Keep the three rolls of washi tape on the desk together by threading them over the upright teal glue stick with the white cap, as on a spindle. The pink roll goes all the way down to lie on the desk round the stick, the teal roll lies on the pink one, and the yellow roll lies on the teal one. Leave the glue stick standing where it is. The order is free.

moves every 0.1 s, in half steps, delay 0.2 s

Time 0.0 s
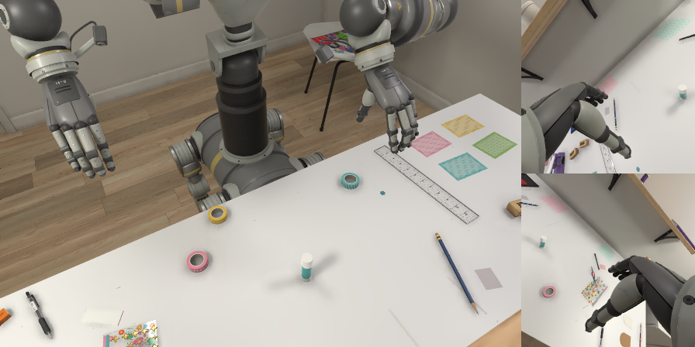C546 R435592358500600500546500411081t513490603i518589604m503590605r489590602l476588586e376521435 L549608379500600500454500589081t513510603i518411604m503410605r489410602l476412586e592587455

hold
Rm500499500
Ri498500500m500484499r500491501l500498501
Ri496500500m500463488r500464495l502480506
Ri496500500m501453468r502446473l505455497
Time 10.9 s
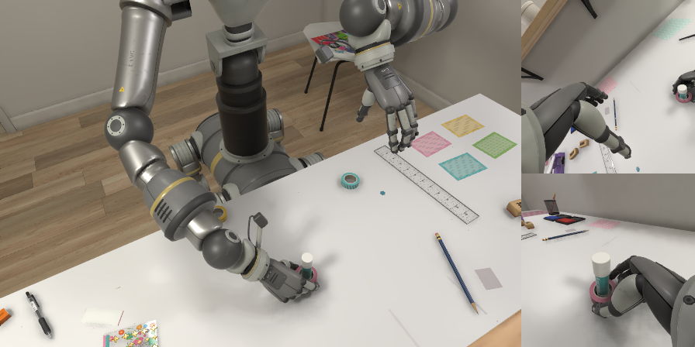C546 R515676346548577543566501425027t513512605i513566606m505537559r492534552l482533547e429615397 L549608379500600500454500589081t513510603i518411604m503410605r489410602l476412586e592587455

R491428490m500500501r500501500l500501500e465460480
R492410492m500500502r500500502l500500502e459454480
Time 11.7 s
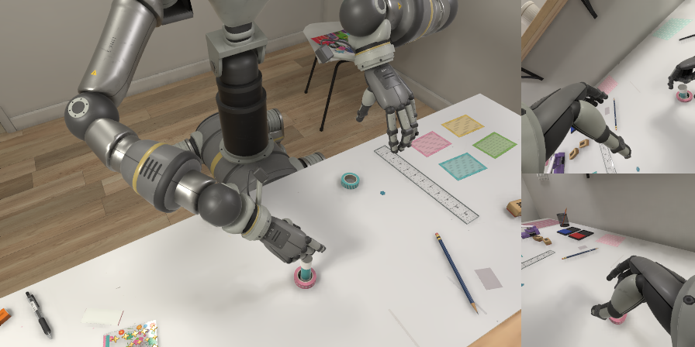C546 R518652355546577544569500428034t513507605i513571605m505537562r492534554l482533548e417602392 L549608379500600500454500589081t513510603i518411604m503410605r489410602l476412586e592587455

R551524589500482500500l500500501
R551526591500480500500
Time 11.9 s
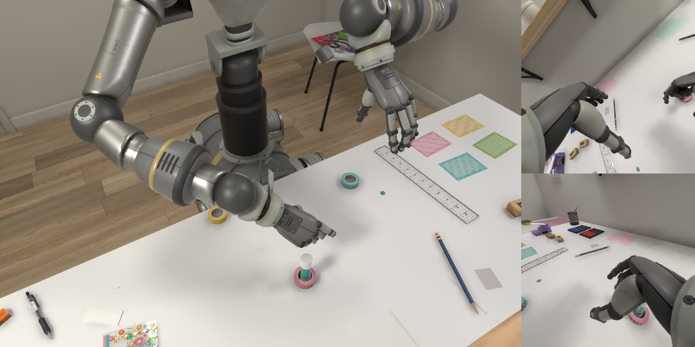C546 R524655366543577547573500432040t513503604i513575605m505537562r492534555l482533549e418604393 L549609379500600500454500589081t513510603i518411604m503410605r489410602l476412586e592587455

R551526589500480500500
R549524589500482500500e538522504
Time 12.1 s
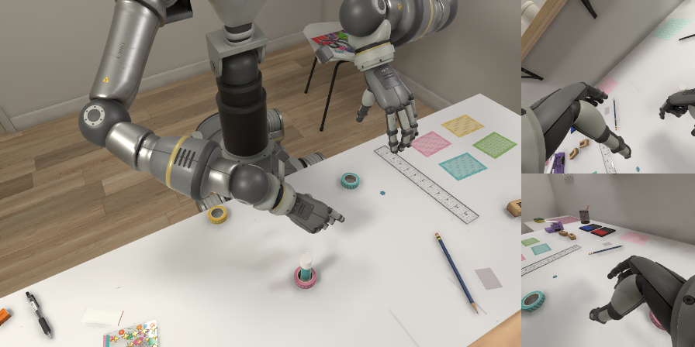C546 R530657376540577550578500438042t513502604i513576606m505537562r492534555l482533549e421607394 L549608379500600500454500589081t513510603i518411604m503410605r489410602l476412586e592587454

R549524589500484500500e540522506
R549524589500484498500e543526512
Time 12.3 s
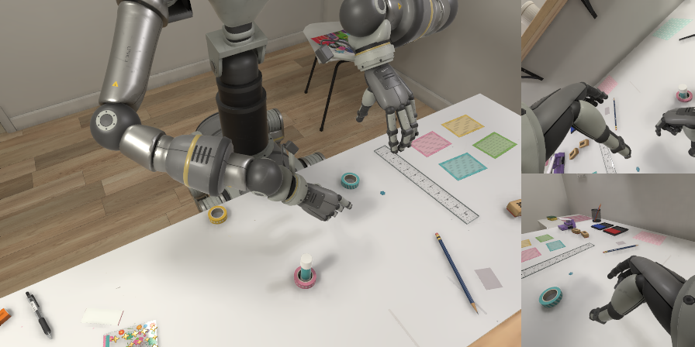C546 R535660386536577553583500444042t513502604i513576606m505537562r492534555l482533550e425610395 L549608379500600500454500589081t513510603i518411604m503410605r489410602l476412586e592587454

R547522587500486498500
R543522578500490500500
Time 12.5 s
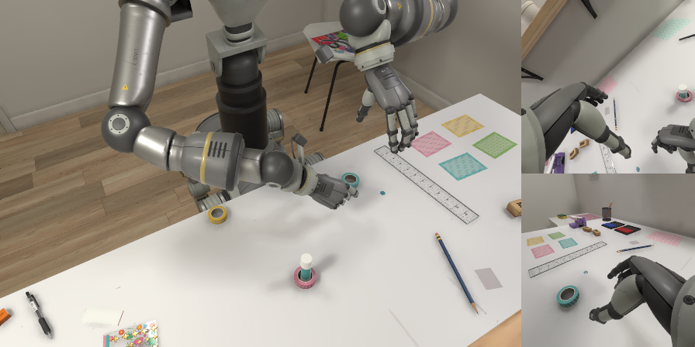C546 R541663396533577555586500449042t513502604i513576606m505537562r492534555l482533550e429612395 L549608379500600500454500589081t513510603i518411604m503410605r489410602l476412586e592587454

R533520558
R522518541
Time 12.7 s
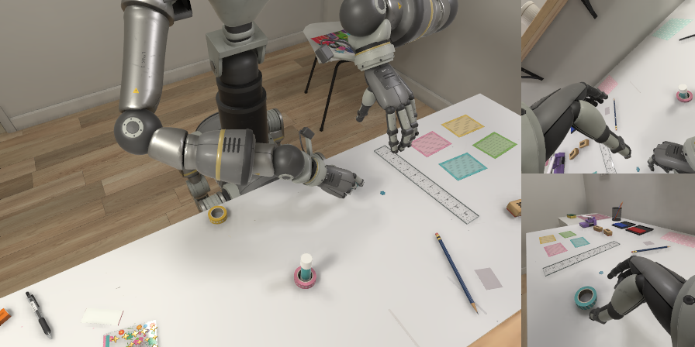C546 R546665406530577557588500453042t513502604i513576606m505537562r492534555l482533550e434616397 L549608379500600500454500589081t513510603i518411604m503410605r489410602l476412586e592587455

R511510521
hold
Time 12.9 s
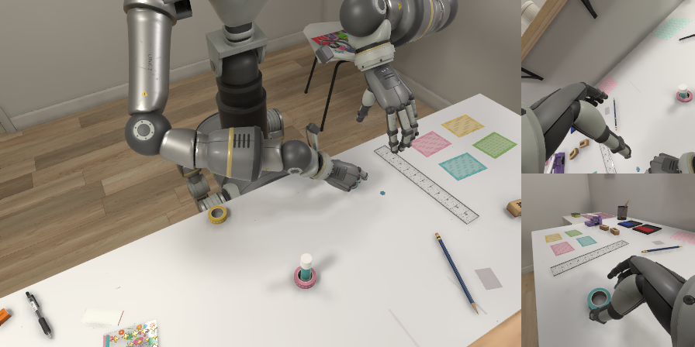C546 R549668411530577557589500454042t513502604i513576606m505537562r492534555l482533550e438619399 L549608379500600500454500589081t513510603i518411604m503410605r489410602l476412586e592587455

hold
hold
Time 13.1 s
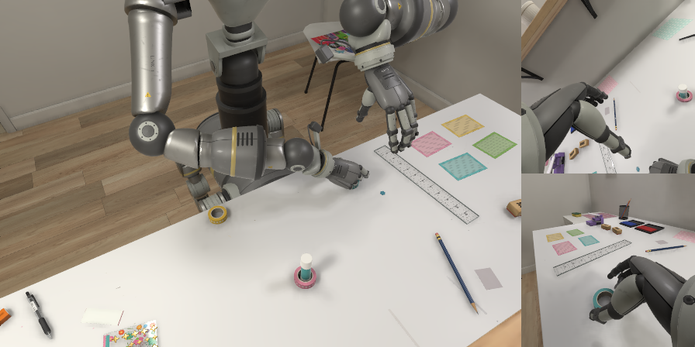C546 R550668413530577557589500454042t513502604i513576606m505537562r492534555l482533550e439620400 L549608379500600500454500589081t513510603i518411604m503410605r489410602l476412586e592587455

hold
R498510498
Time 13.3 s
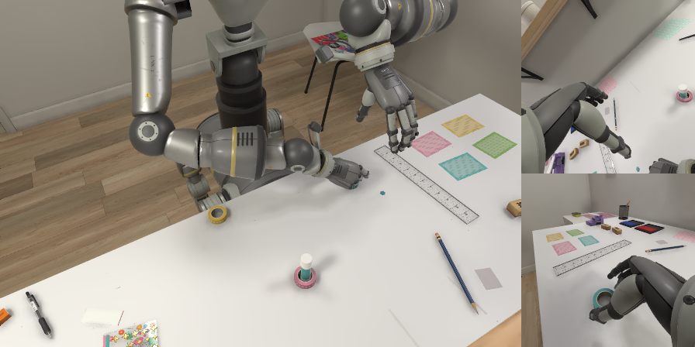C546 R550668413530577557589500454042t513502604i513576606m505537562r492534555l482533550e439620400 L549608379500600500454500589081t513510603i518411604m503410605r489410602l476412586e592587455

R498520498
R500526500
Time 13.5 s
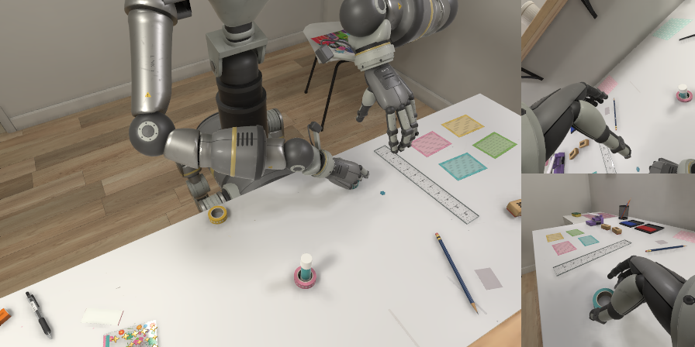C546 R550668413530577557589500454042t513502604i513576606m505537562r492534555l482533550e439620400 L549608379500600500454500589081t513510603i518411604m503410605r489410602l476412586e592587455

R500530500
R500526500
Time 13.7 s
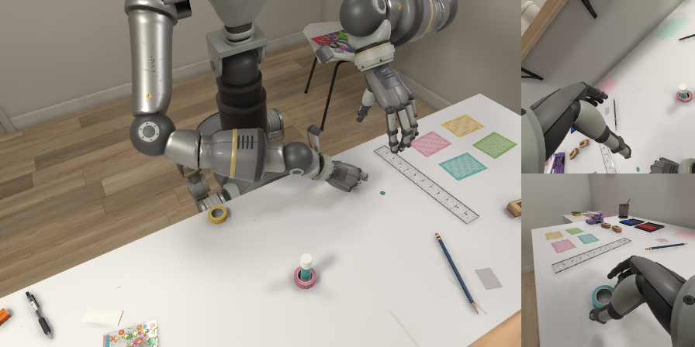C546 R550670413530577557589500454042t513502604i513576606m505537562r492534555l482533550e439621401 L549608379500600500454500589081t513510603i518411604m503410605r489410602l476412586e592587455

R500518500
R500510500
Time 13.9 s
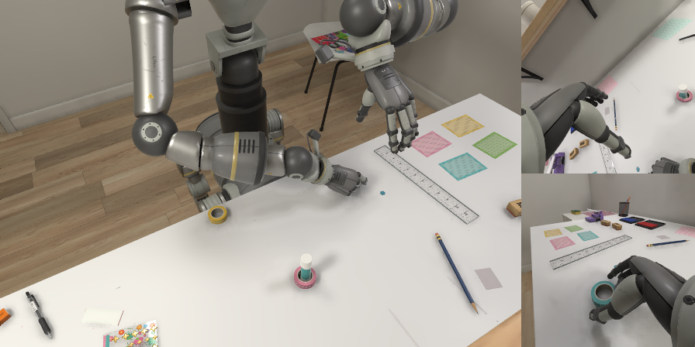C546 R550675413530577557589500454042t513502604i513576606m505537562r492534555l482533550e440621402 L549608379500600500454500589081t513510603i518411604m503410605r489410602l476412586e592587455

hold
hold
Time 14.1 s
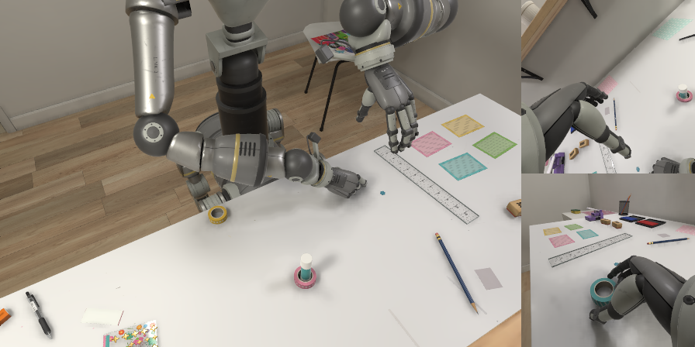C546 R550676413530576557589500454042t513502604i513576606m505537562r492534555l482533550e441622402 L549608379500600500454500589081t513510603i518411604m503410605r489410602l476412586e592587455

Rt499504500i499498500
Rt499507500i499494500
